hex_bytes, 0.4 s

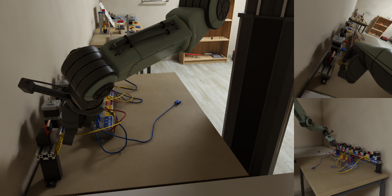R -193 334 479, -33 95 0, -5 -2 100, 1, tips 23 41 129, 24 68 131, 8 54 75, -14 52 67. Base. Camera 434, 0 43 90, 100 1 0

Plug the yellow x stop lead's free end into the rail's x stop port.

8417FB81E7F27FB805FFF80080080080C8017F580080080E800800800800800800
